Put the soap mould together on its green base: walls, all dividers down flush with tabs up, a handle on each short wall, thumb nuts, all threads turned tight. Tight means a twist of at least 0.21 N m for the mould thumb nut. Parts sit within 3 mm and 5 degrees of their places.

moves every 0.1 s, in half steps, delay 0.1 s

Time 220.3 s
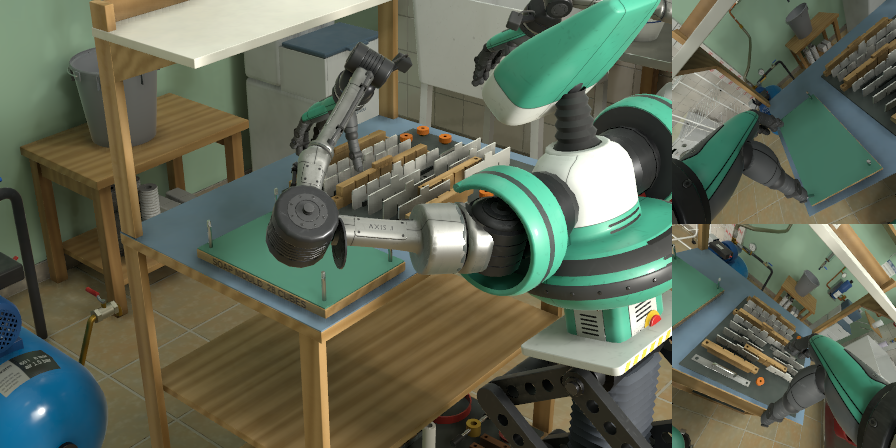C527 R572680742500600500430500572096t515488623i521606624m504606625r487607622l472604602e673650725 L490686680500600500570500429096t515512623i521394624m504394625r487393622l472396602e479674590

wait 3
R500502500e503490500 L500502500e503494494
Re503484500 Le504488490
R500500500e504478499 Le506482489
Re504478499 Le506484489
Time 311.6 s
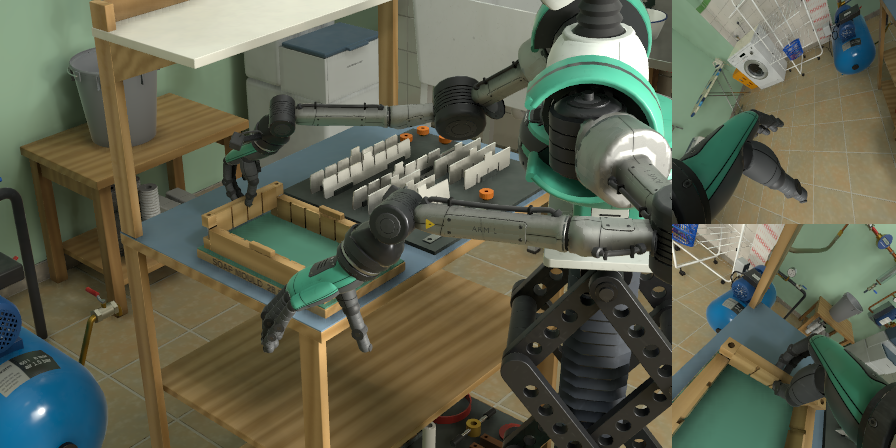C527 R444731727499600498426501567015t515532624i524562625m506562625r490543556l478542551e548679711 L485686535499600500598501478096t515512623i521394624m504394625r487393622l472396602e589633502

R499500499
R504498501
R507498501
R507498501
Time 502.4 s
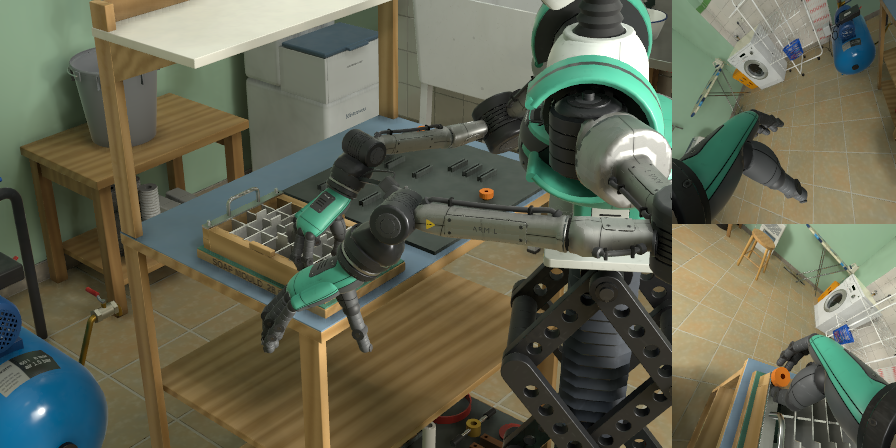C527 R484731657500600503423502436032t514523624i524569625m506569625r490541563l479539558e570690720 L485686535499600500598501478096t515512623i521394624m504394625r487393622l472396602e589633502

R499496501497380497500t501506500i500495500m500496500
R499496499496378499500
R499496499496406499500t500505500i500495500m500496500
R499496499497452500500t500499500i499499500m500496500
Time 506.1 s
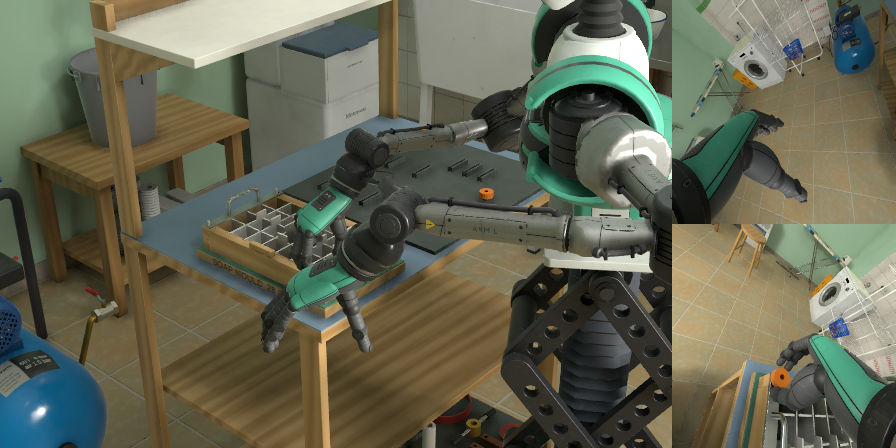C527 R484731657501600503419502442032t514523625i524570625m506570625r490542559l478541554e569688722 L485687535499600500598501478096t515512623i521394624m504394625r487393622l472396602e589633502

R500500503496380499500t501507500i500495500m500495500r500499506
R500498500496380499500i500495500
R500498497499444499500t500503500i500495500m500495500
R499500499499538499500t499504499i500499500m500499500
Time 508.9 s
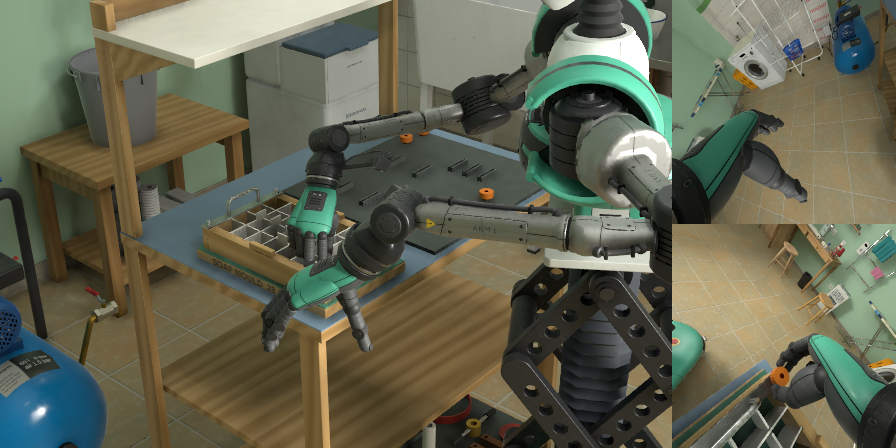C527 R484731658500600502481502402025t516527625i524566625m506566626r490540566l479539559e558681721 L485686535499600499598501478096t515512623i521394624m504394625r487393622l472396602e589633502

R500498497499478499500t499505499i499499500m500498499
Rt499511497i499498499m500496498r500500497l500501498
Rl501500497
R500500500500518500500t499512497i500497499m500496499r500500497l501500497
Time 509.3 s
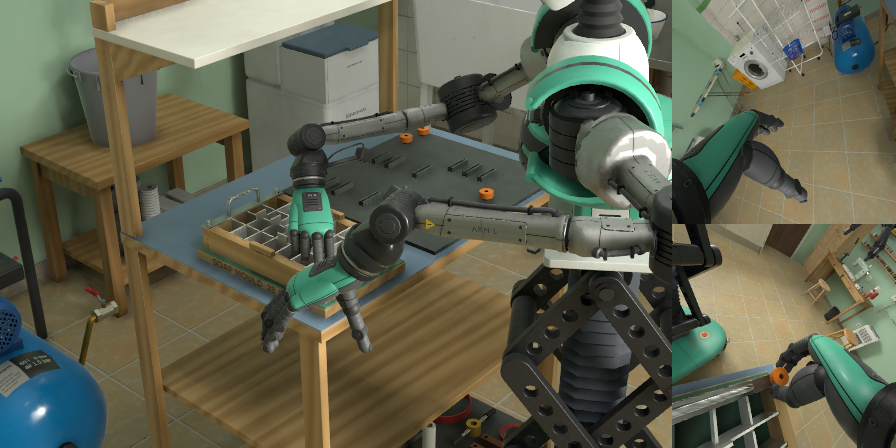C527 R484731658500600501508501400024t516526625i524565625m506565625r490540565l479539559e553679718 L485686535499600500598501478096t515512623i521394624m504394625r487393622l472396602e589633502

R500500500501562499500t499511497m500495498r500500497l501500498
R500502500501602499500t499512497i499496499r500500497l500500498
R500502500500618500500t500512497m500494498r500500497l500500498e576540525
R500500500499618501500r500500497l500500498e572552498
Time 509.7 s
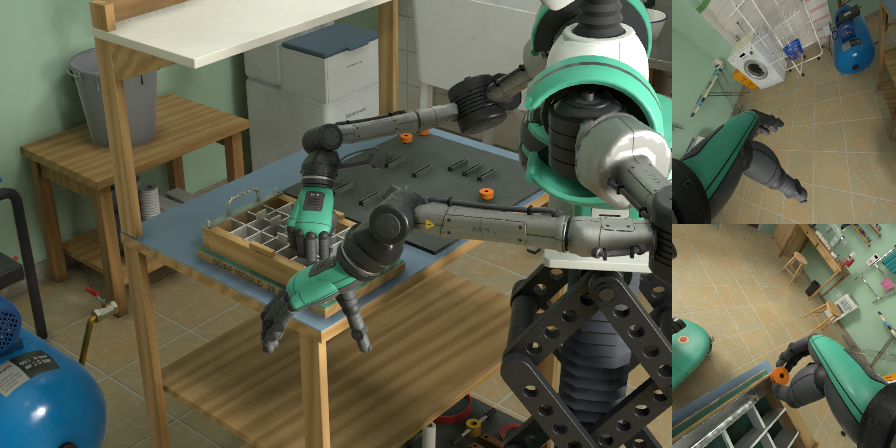C527 R484731658501600502480502402023t515528625i524565625m507566625r490540562l479539556e560682723 L485687535499600500598501478096t515512623i521394624m504394625r487393622l472396602e589633502

R499502501499618501500t501512497l500501498
R497502500501618501500t502512497r499501498l500501498
R497500500503622500500
R499500501503624500500
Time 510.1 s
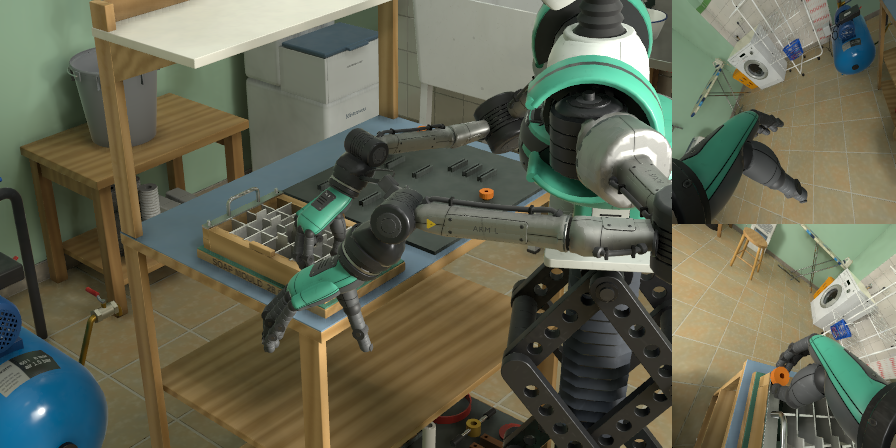C527 R484731657501600500409501459023t515527625i523565625m507566625r490540558l479540553e572692719 L485686535499600500598501478096t515512623i521394624m504394625r487393622l472396602e589633502

R499500501503626500500m499494498r500501499l500501499
R499502501503626500500t501509498i500498500m499496499e471526390
R499500501504626499500t500503500i500499500m500499500l501500500
R500500500504602499500t500499500i500501500m501501500r500499501l500499501
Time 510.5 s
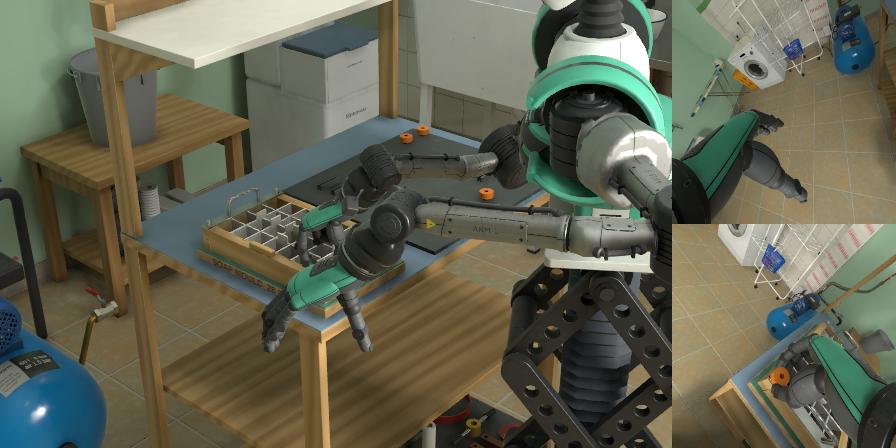C527 R484730657500600499410500544023t515527625i524565625m506565625r490541557l478541551e571700700 L485686535499600500598501478096t515512623i521394624m504394625r487393622l472396602e589633502

R500500500503516497500i500502500m501502500e489496483
R500502500501430499500t501499500i500503500m500502500
R501502504501386499500t501498500i500503500m500502500
R504502504501376499500t500498500m500502500e527476617
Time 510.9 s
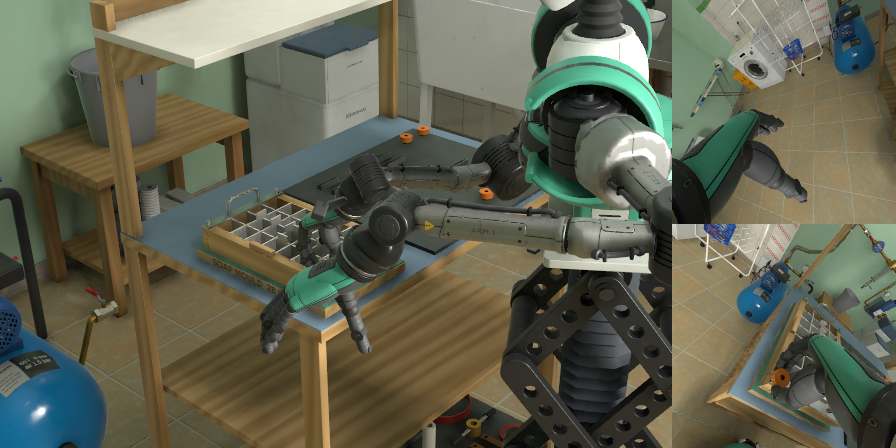C527 R484730657500600501420500560028t515524625i524567625m507567625r490540558l478540552e569700695 L485687535499600500598501478096t515512623i521394624m504394625r487393622l472396602e589633502

R501500501500374500500t499499499m500502500
R501500499499374499500r500500502l501500501
R501500499499376499500i500501500l501499504
R501500501499380499500t500501500r500501504l500499503
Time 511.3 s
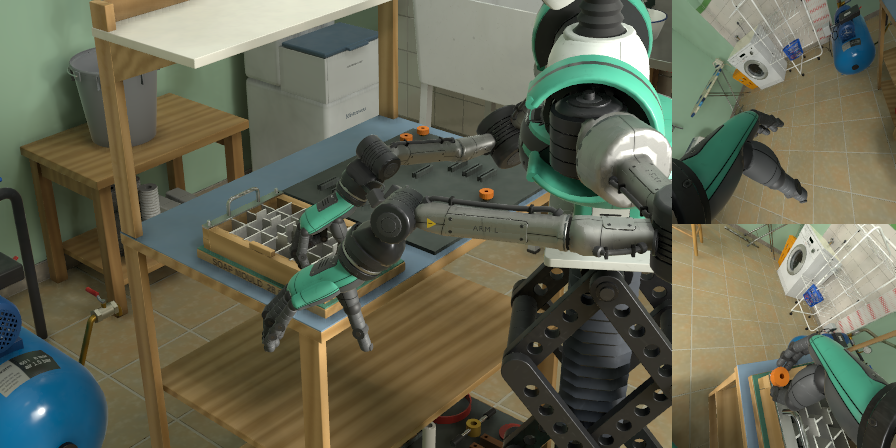C527 R484731657501600502403501477031t515523624i524569625m507570626r490540558l478540553e572694716 L485686535499600500598501478096t515512623i521394624m504394625r487393622l472396602e589633502

R500498503496382499500r500500504
R499498501496382499500t500502500i500498500m499497500r500500506l500500504
R499498501497378500500t500505500i500495500m499494500l501500504
R499498499497386500500r500500502
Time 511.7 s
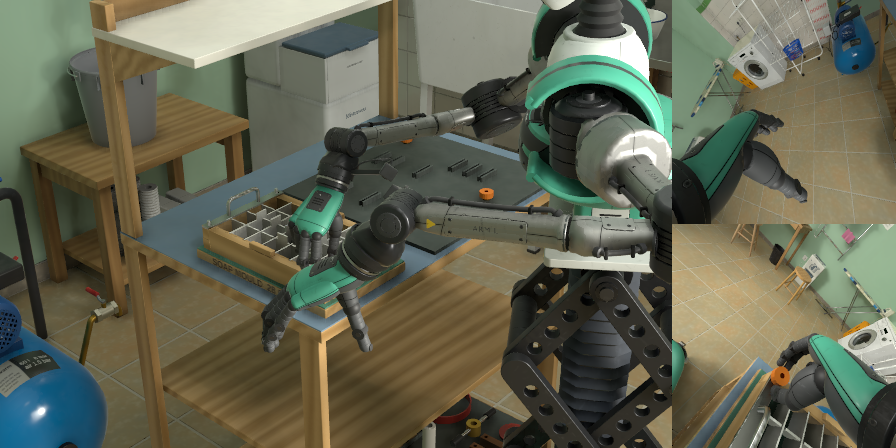C527 R484731658501600502452502412030t515524624i524569625m507569626r490540564l478539557e564684724 L485686535499600500598501478096t515512623i521394624m504394625r487393622l472396602e589633502

R499498499496462499500t500504500i500498500m500495499
R501498499499554499500t500502499m500499499
R504500501501608499500t500508498i499497499m500498499r500500498l500500498e568530534
R504498501500618500500t502512497i499495498m500496498r500500497e574546508
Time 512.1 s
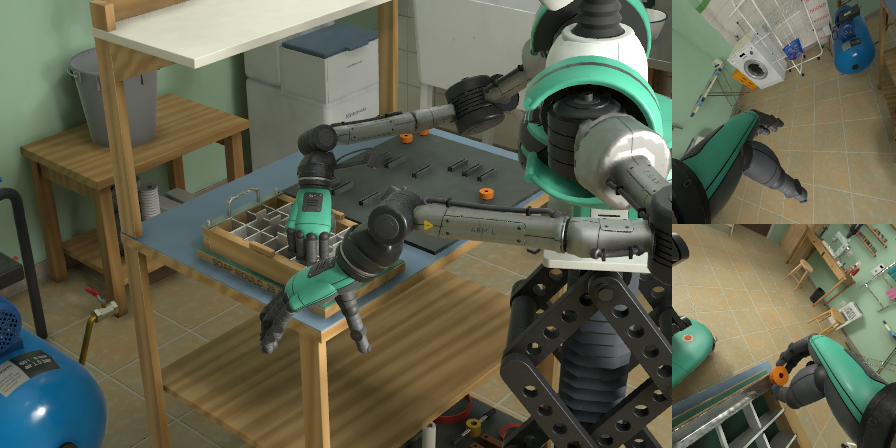C527 R484731658501600502477502403024t514526624i524566626m506564625r490540566l479539559e559682722 L485687535499600500598500478096t515512623i521394624m504394625r487393622l472396602e589633502

R501498499499618501500t503510498m500494498r500500497l501500497
R500498497500618500500r500500497
R500498497501620501500r500500497l501501498e531554441
R500498497501624501500r500500497l500500498
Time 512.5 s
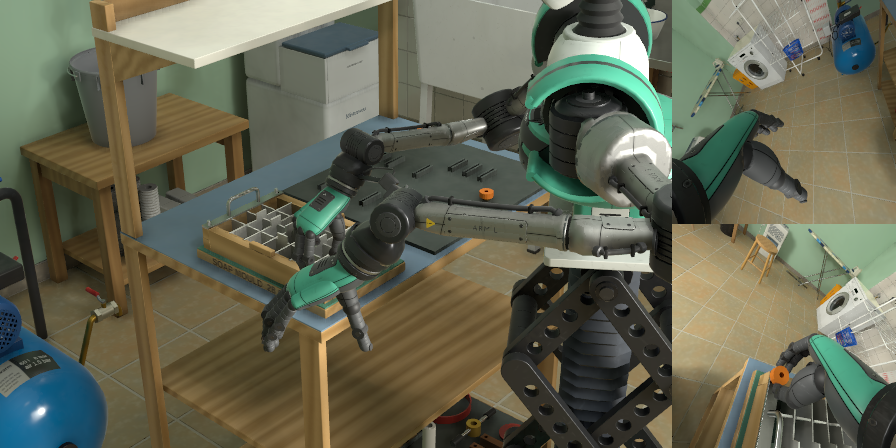C527 R484731658502600501413502451023t514528624i524566625m506565625r490540563l479539556e571691720 L485686535499600500598501478096t515512623i521394624m504394625r487393622l472396602e589633502

R500498497501626501500m500496498r500500497l500500498
R500498497503626500500l500500498e474530395
R499498499503626500500t501504499i500498500m500498499r500501500l500501500
R497498497503622500500t500499500i500501500m500500501r500500502l500500501e453500388
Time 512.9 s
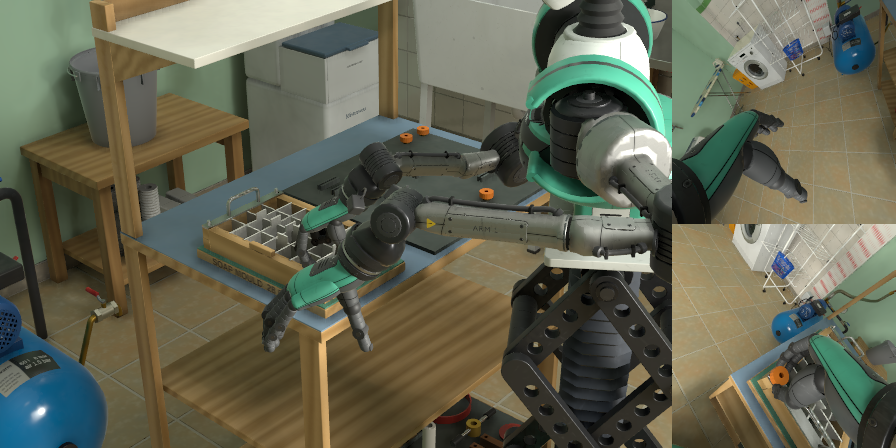C527 R485731658501600500407501536023t514527624i524566625m506564625r490540559l479540554e572700702 L485686535499600499598501478096t515512623i521394624m504394625r487393622l472396602e589633502

R499496496503554500500m500501500
R499498499503460500500t501499500i500503500m500502500
R500502503501398499500t501499500i500503500m500502499
R503500503500378500500i500501500e530482614
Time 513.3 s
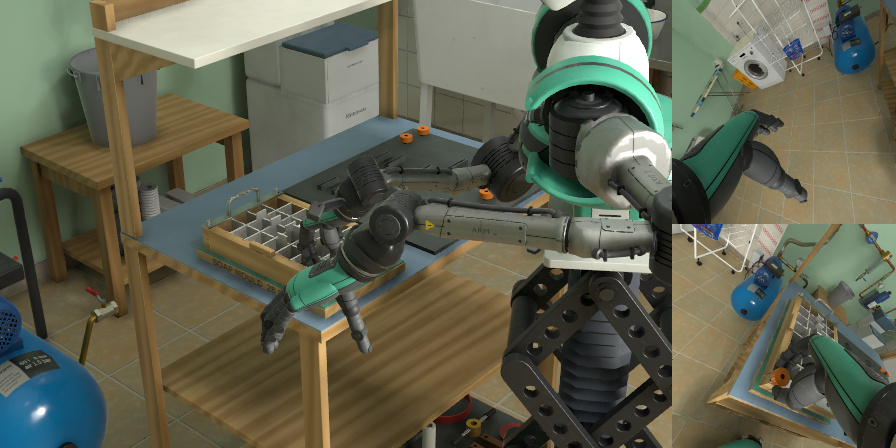C527 R484731657500600501425500566027t514525624i524567625m506566625r491540561l479540555e568700693 L485687535499600500598501478096t515512623i521394624m504394625r487393622l472396602e589633502

R501498501500374500500
R500498500500374500500
R499498499497378500500m500502500r500500502l500500502
R500498500497380500500i500501500l500500503
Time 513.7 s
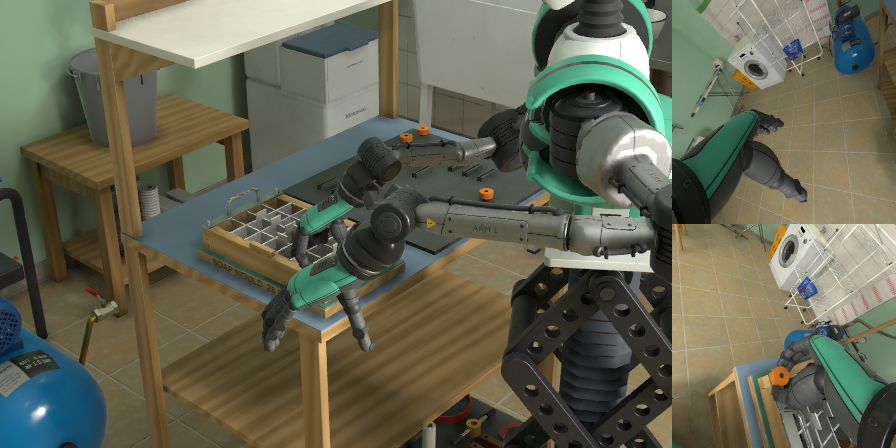C527 R484731658501600502401501485029t514524624i524568625m506568625r491540561l479540555e572695715 L485686535499600500598501478096t515512623i521394624m504394625r487393622l472396602e589633502

R499498501497382500500t501500500r500500503
R499498501496382499500l500500502
R499498501496380499500t501505500i500497500m500496500r500500503l500499502
R499498499497376500500
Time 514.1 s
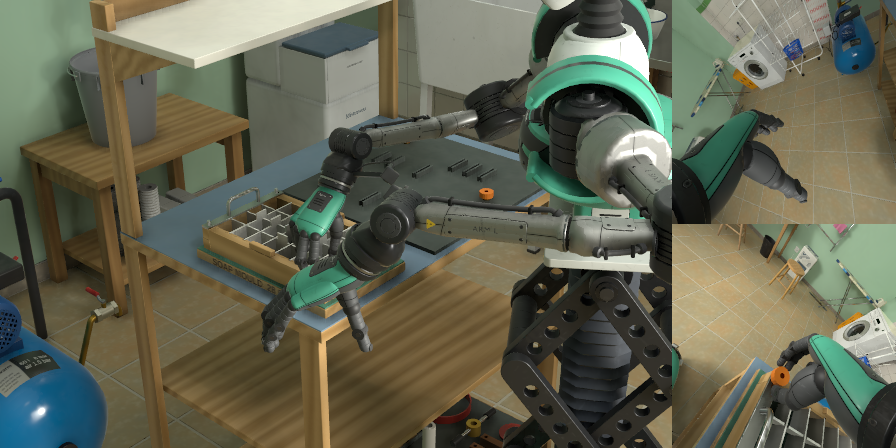C527 R484731658501600502445502416030t515524624i524569625m506570625r491540564l478540558e565685724 L485686535499600500598501478096t515512623i521394624m504394625r487393622l472396602e589633502

R499496499497402500500t500505500i500500501m500496500
R500496497497448497500t499500500i500501500m500501500
R501496499499484499500t499505499i500499500m500499500r499500499
Rt499510498i499496499m500497499r500500497l501501498
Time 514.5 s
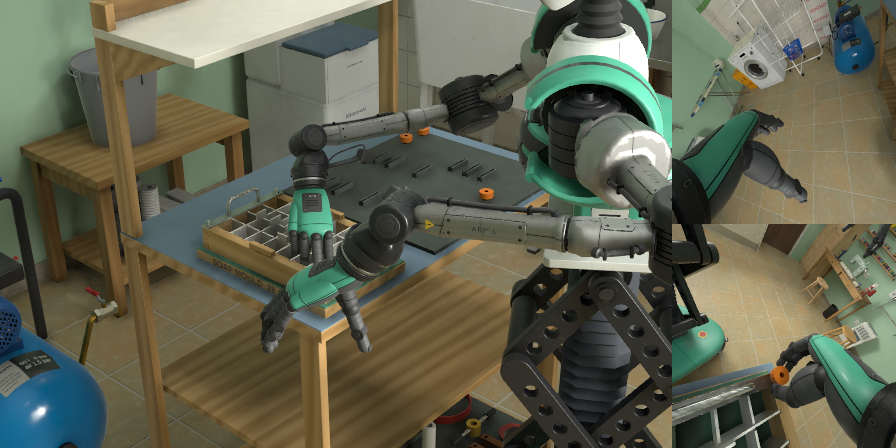C527 R484731658500600501507501400026t516527625i524568626m506567625r491540566l478539559e553680717 L485687535499600500598501478096t515512623i521394624m504394625r487393622l472396602e589633502

Rt500510497r500500497l501501497
R499500499500526500500t500504499i500499500m500498499r500500497
R499500499503574500500t500505499m500497499r500500497l500500498
R500500500503608500500t500507498i500498499r500500497l500500498
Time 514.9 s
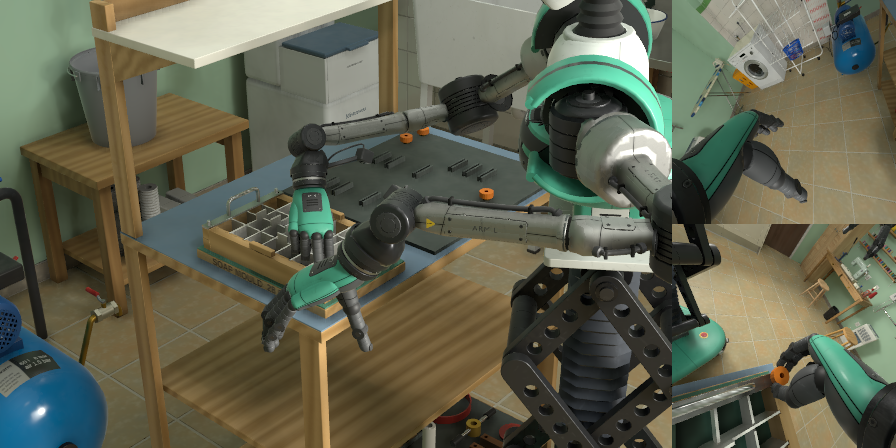C527 R484731658500600501502501400024t516527624i523567625m506566625r490540563l479540557e554680718 L485686535499600500598501478096t515512623i521394624m504394625r487393622l472396602e589633502

R501500499499616501500t501508498r500500497l500501498
R501500499499614501500t502510498i499496499m500497499r500500497l501501498
R500498497500614503500t503511497l500501498e547542484
R500500497501618501500i499495499r500501498l500501498
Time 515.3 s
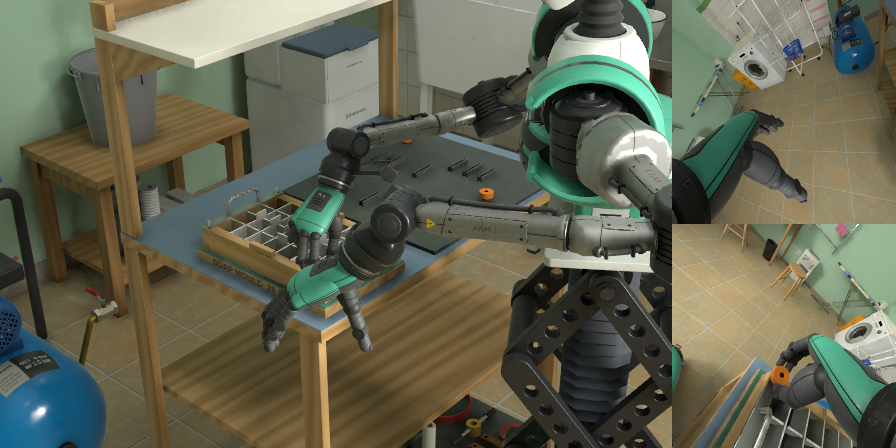C527 R484731658501600501431502428023t514528624i524567625m506565625r490540559l479540554e567685725 L485686535499600500598501478096t515512623i521394624m504394625r487393622l472396602e589633502

R499498499501622501500t504511497i499494499m500496499l500501498
R499498499501624501500r500501499
R499498499501626501500r499501499
R499498499501626501500t502508498i500497499m500498499r500501499
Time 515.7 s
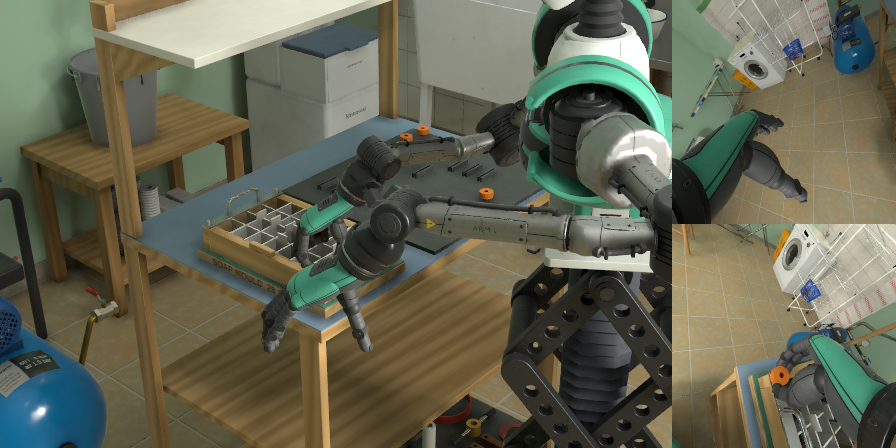C527 R484731658501600500400501504023t514528624i523566625m506565625r490541557l479542552e572696712 L485686535499600500598501478096t515512623i521394624m504394625r487393622l472396602e589633502

R497498497503626500500t500502500i500499500m500499500r500500501
R499498499504596499500t500499500i500501500m500501500r500499501
R499498499504508499500i500502500m500502500e490496493
R499500501503424500500t501499500i500503500m500502500
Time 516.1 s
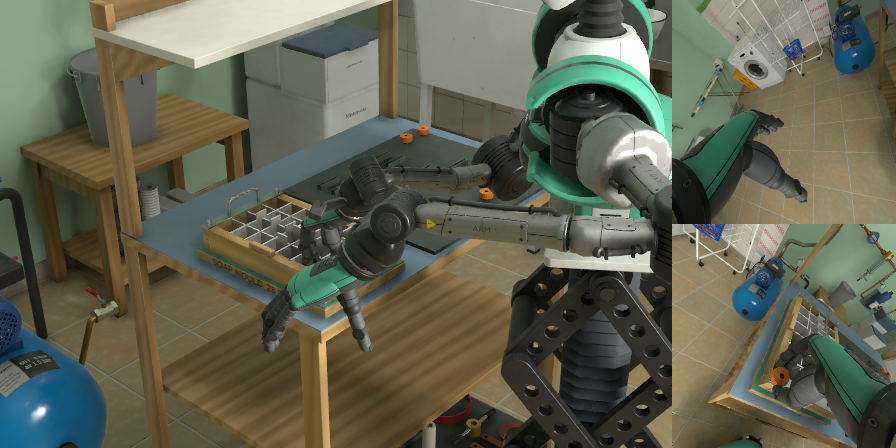C527 R484731657500600500435500576025t513526624i524566625m506566625r490541558l478542551e567700690 L485686535499600500598501478096t515512623i521394624m504394625r487393622l472396602e589633502

R500500503501382499500t501499500m500502500
R503500503501374499500i500501500e526472616
R501500501500374500500
R500500500499376499500
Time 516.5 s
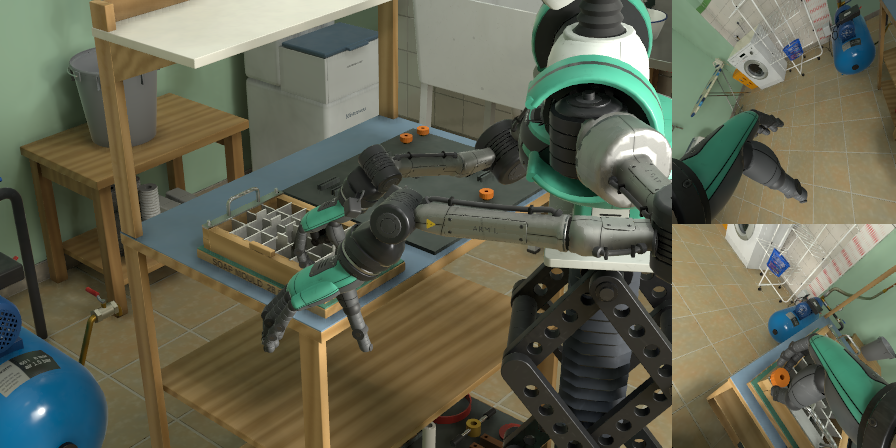C527 R484731657500600502402500519030t515524624i524569625m506568625r490541558l478542551e571697708 L485686535499600500598501478096t515512623i521394624m504394625r487393622l472396602e589633502

R500500500499378499500r500500502l500499503
R499500501499380499500m500501500r500498503
R500498503497384500500r500500502l500500503
R499498501497386500500t501503500i500498500m500498500r500500507l501498506
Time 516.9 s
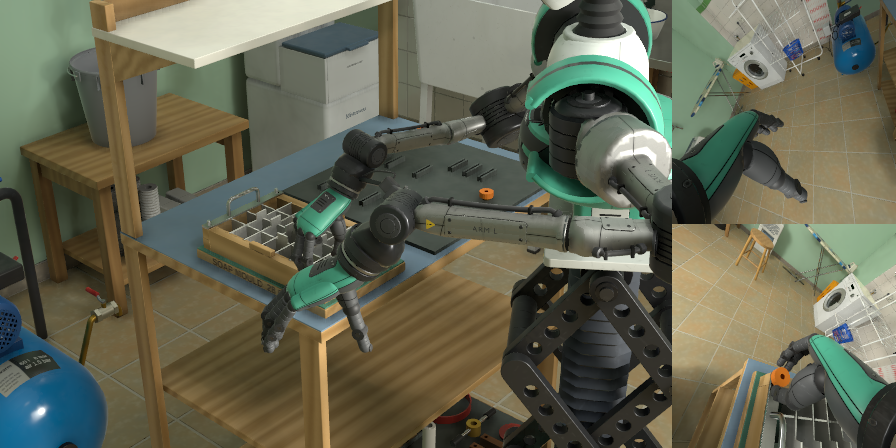C527 R484732657501600503422502437030t514524624i524569625m506569625r490540560l478541554e568687723 L485686535499600500598501478096t515512623i521394624m504394625r487393622l472396602e589633502

R499498501499382499500t501505500i500496500m500495500r500501506
R499496499497388497500t500505500i500496500
R499496499496462499500t500501500i500501500m500500501
R499498499497554500500t500505499i500499500m500499499r500500499
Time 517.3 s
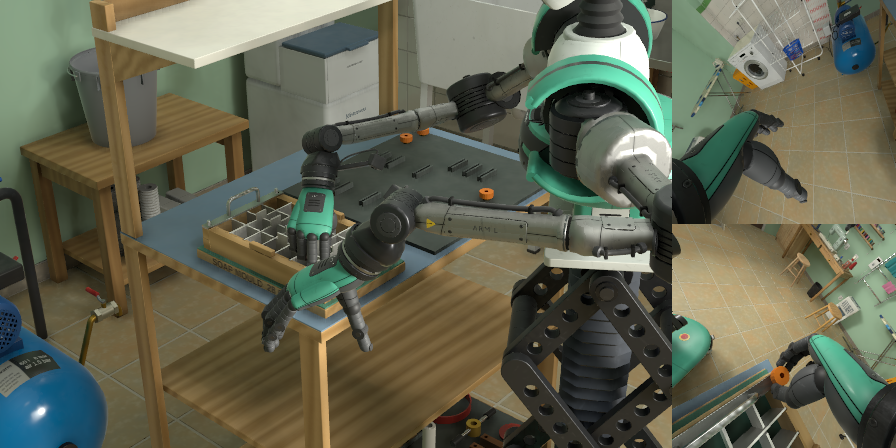C527 R484732658500600503482503402025t516527625i524567625m506566625r490540566l479539559e556680720 L485686535499600499598501478096t515512623i521394624m504394625r487393622l472396602e589633502

R501500501500608500500t500510497i499497499m500497498r500500497l500500498e567528535
R503500500500618500500t501512497i499495499m500496498e571546511
R503500497499618501500i499495499r500500497l501500497
R501498496500620503500t503510498i500494499m500495499r500500497e548554463
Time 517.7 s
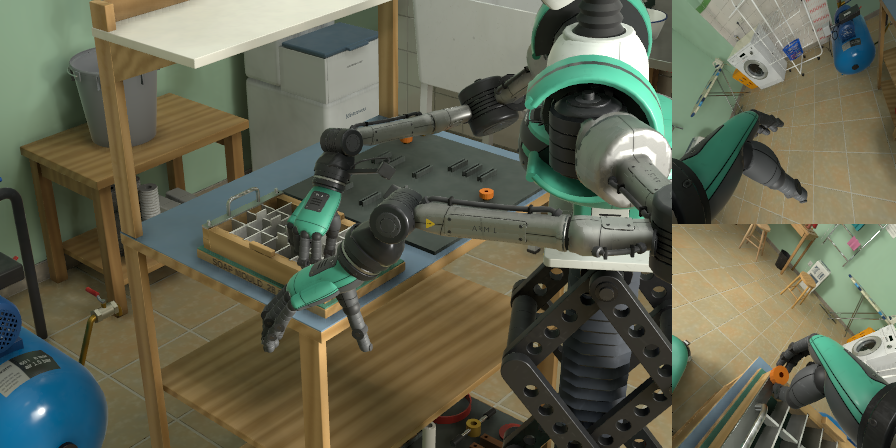C527 R484732658501600502440502420022t513529624i523567625m506565625r490540564l479539558e566685724 L485686535499600499598501478096t515512623i521394624m504394625r487393622l472396602e589633502

R499498496501620501500t504510498r500500497l501501497
R499498496501624501500r500500497
R500498497501626501500t505512497r500500497l500500498
R500498497501626501500t504511497i499496499m500497499l500500498e476532394
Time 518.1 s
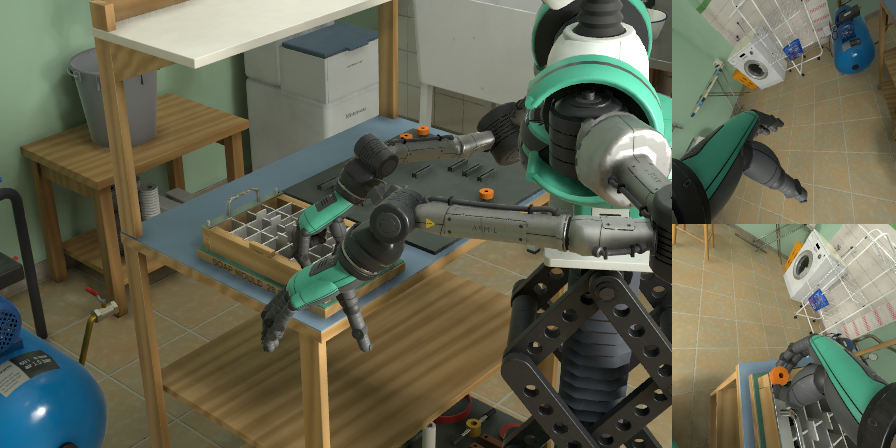C527 R484731658501600501400501493022t513527624i524565625m506564625r491540560l480540555e573696713 L485686535499600500598501478096t515512623i521394624m504394625r487393622l472396602e589633502

R499498496503626500500t502505499i499498499m500499499r499500500l500500499
R499498496503622500500t500499500i500500499m500500499r500500502l500500501e453502386
R499498496503554500500t500499500i500501500m500501500
R497498497503460500500t501499500i500502500m500502500r500500501
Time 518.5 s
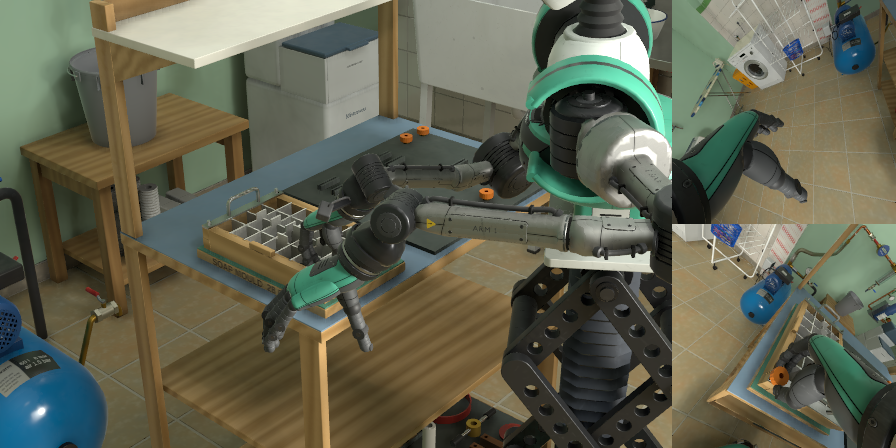C527 R484731658500600500431500572024t512526624i524565625m506564624r490540559l479539554e567700691 L485686535499600500598501478096t515512623i521394624m504394625r487393622l472396602e589633502

R499500501501398499500t501498500i500503500m500502500
R500500503500378500500t501497500i500503500m500503500e529480616
R501500501500374500500m500502500
R500500500500374500500
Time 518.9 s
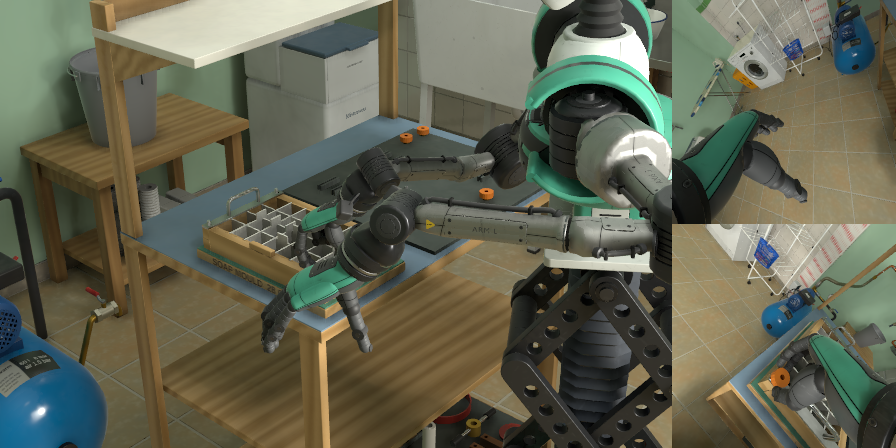C527 R484731657500600502404500529030t513523624i524568625m506568625r490540560l479539554e571698705 L485686535499600500598501478096t515512623i521394624m504394625r487393622l472396602e589633502

R500498500499378499500t501500500r500500502l501500502
R500498500499380499500t501501500m500501500r500501503l500500502
R499498501496384499500t502501500r500501503
R499498501496386499500r500500502l500500502
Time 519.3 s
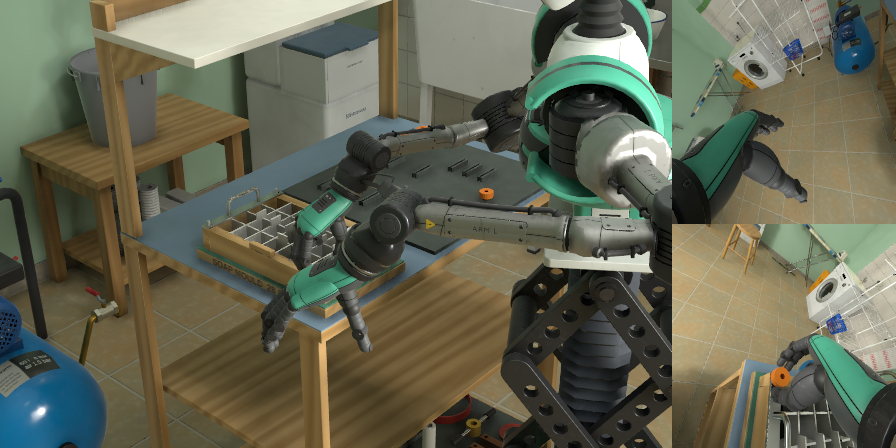C527 R484732657501600503416502445031t513523624i524569625m506569625r490540562l479539556e569688722 L485686535499600500598501478096t515512623i521394624m504394625r487393622l472396602e589633502

R499498501496384499500t501506500i500496500m500496500r500500503l500500503
R499498499499380499500t500505500
R499496499497398500500t500505500i500496500m500496500
R500496497497442500500t500501500i499500500m500501500
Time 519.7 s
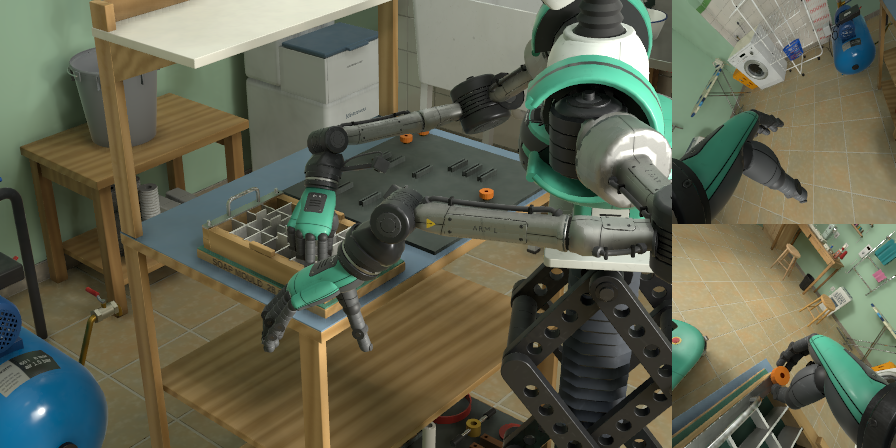C527 R484732658500600502483502401025t515527624i524567625m506567625r490541566l479539559e558681721 L485686535499600499598501478096t515512623i521394624m504394625r487393622l472396602e589633502

Rt500506499i500499500m500499500r500500499
Rt500511497i499497499m500497499r500500497l500500497
Rt500512497i500495499m500496499l501500497
R499498499500522497500t500510498i500496499r500500497
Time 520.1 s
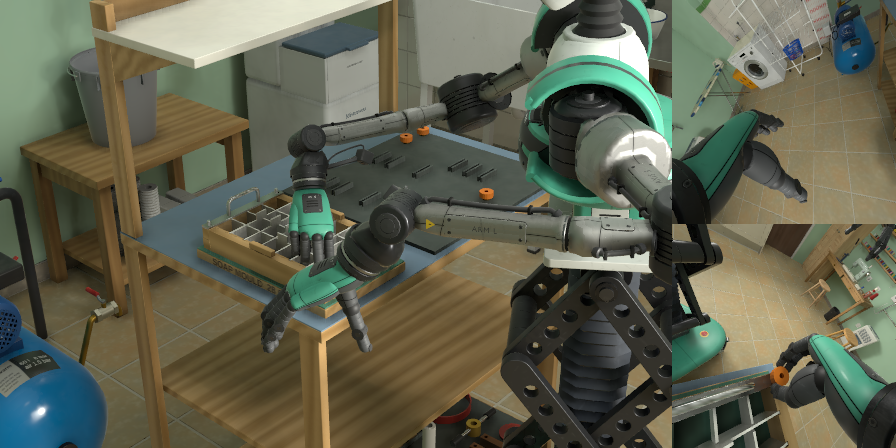C527 R484732658499600501508501400024t516527625i524566625m506566625r490541565l478539558e553679718 L485686535499600500598501478096t515512623i521394624m504394625r487393622l472396602e589633502

R499498499500568497500t500511497i499495499m500495498r500500497l501501498
R500500500501606499500t501514496l500500498
R501498499501618501500t501515495i499494498m499495498r499500497l500500498e574538525
R501498499501618501500l500500498e566550498
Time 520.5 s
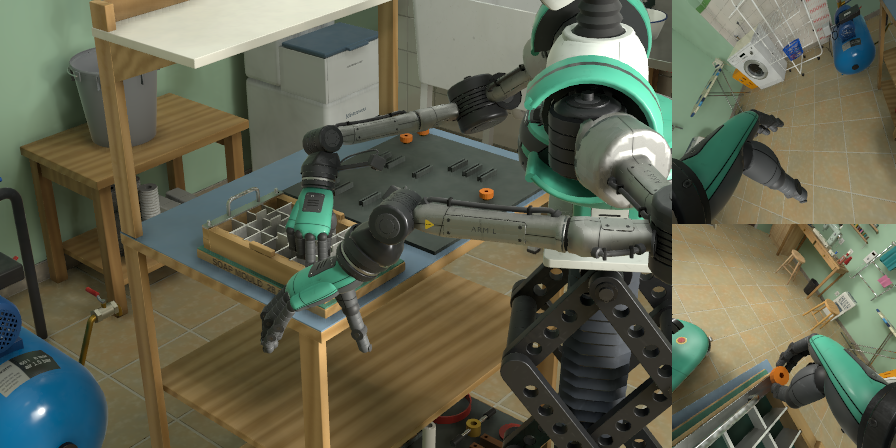C527 R484732658501600502477502403023t515528624i524566625m507565625r491541561l479540555e560681723 L485687535499600500598500478096t515512623i521394624m504394625r487393622l472396602e589633502

R499498499500620503500t502515496r500501497l500501498
R497498497501620501500t503514496l500501498
R499498499501622501500
R497498500501624501500t504515496r500501498l500501499
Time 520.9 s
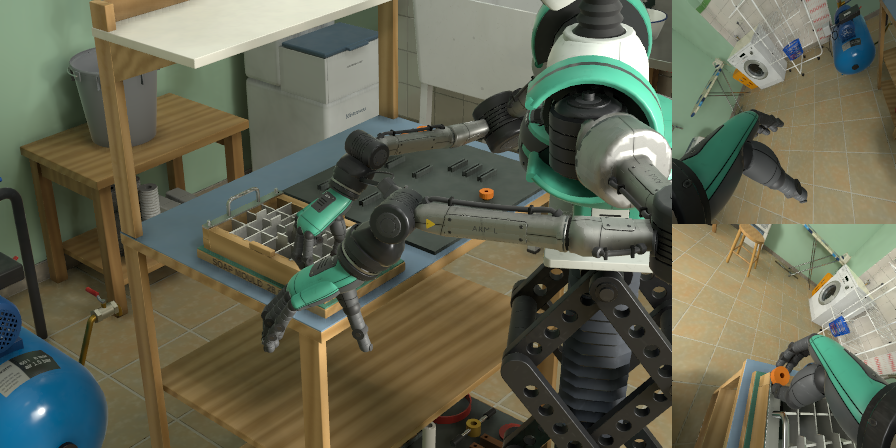C527 R484731657502600501408502462022t514528624i524565625m506565624r490541558l478541552e571692720 L485686535499600500598501478096t515512623i521394624m504394625r487393622l472396602e589633502

R497498500503626500500
R497498500503626500500t502510498i499497499m500497499r500501499e466522390
R499498499504626499500t500503500i500499500m500499500r500500501
R499496499504596499500t499500500i500501500m500501500r500499501l500499501
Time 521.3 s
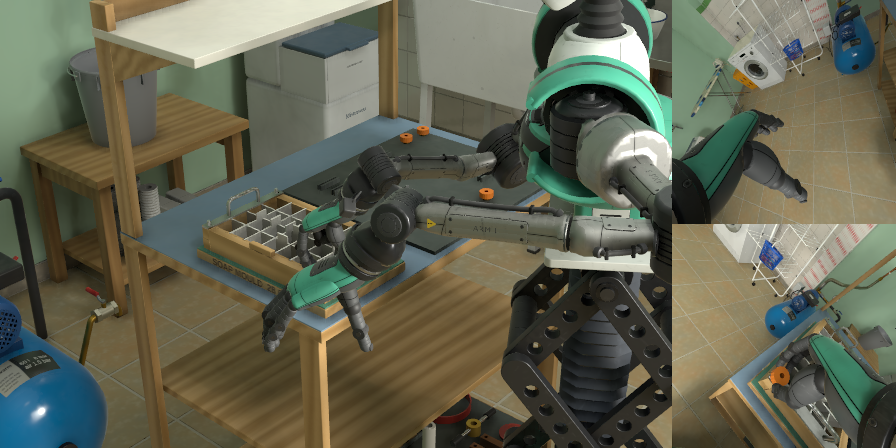C527 R484731657501600499412501547022t515527624i524565625m506564624r490542556l478542551e570700700 L485686535499600500598501478096t515512623i521394624m504394625r487393622l472396602e589633502

R499498499504508499500t500500499i500502500m500502500
R499500501503424500500t501499500i500503500m500502500e519494575
R501502504501382499500t501499500i500502500
R504500504500374497500m500501500
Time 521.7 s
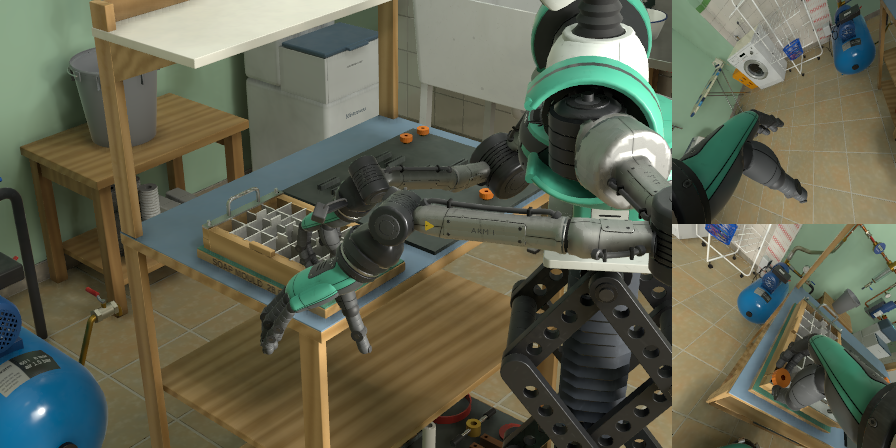C527 R483731657500600501419500559027t514525624i524567625m506567625r490541557l478541552e568700696 L485687535499600500598501478096t515512623i521394624m504394625r487393622l472396602e589633502

R501500501499374499500t499501499e516460609
R500500500497376500500
R500500500499378499500t500499500m500501500r500500502l501500501
R499500501499380499500
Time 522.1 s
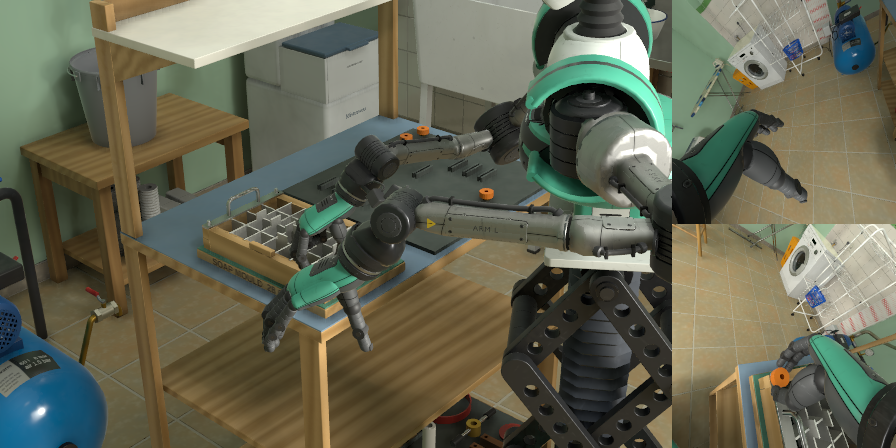C527 R484731657501600502403501475029t514524624i524568625m506568625r490541557l478541552e571692718 L485686535499600500598501478096t515512623i521394624m504394625r487393622l472396602e589633502

R499498501496384499500i500501500l500500502
R499498504496386499500t501502500i500500501m501499500r500499507l500499507
R499498501496382499500t501505500i500497501m501496501
R499498499496388499500t500505500
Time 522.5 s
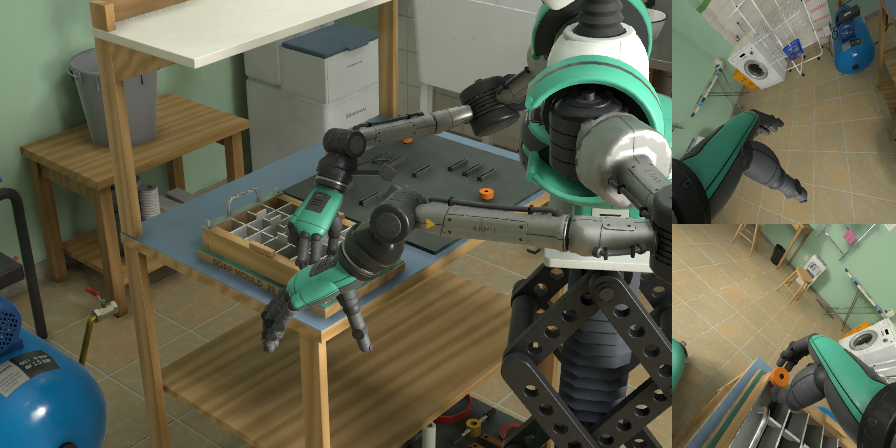C527 R484732658501600503453503412030t515524624i524568625m506568625r491541561l478540556e563683724 L485686535499600500598501478096t515512623i521394624m504394625r487393622l472396602e589633502

R500498497497464497500t500505500i500494500m500495500
R501500499499554499500t500503499i499497499m500499499
R503500500500606500500t501510497i499496498m500497498r499500498l501500498e568530534
R503500500501618501500t503516496i499494498m500495498r500500497e572546510
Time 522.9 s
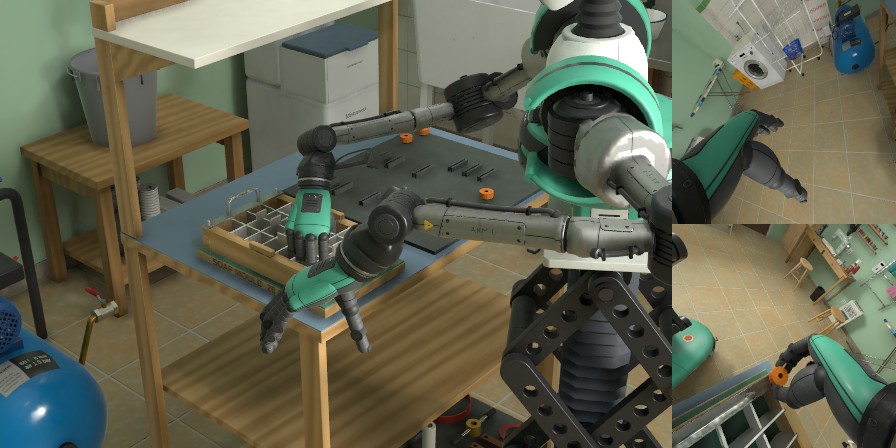C527 R484732657501600502477502403024t514526625i524565626m506564625r491540566l478539560e558681722 L485687535499600500598500478096t515512623i521394624m504394625r487393622l472396602e589633502

R501500499501618501500t503516496i499493498m499494498r500500497l501500497
R500498497500618500500t504515496i499492498m499493497r500500497e547554465
R500498497501620501500r500500497l500500498
R500500497501624501500r500500497l500500498
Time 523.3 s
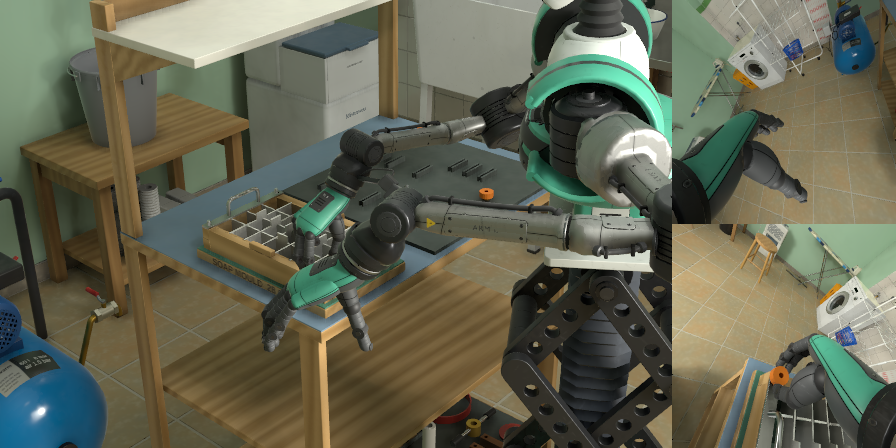C527 R484732658502600501412502452022t513528624i524565625m506564625r490540562l479540557e571690721 L485686535499600500598501478096t515512623i521394624m504394625r487393622l472396602e589633502

R500498497501626501500m500494498r500500497l500500498
R499498496503626500500t504514496m500495498e473530394
R499498496504626499500t502506499i499497499m500498499r500501500
R499498496504622499500t500499500i500501500m500500499r500500502l500500501e452500387
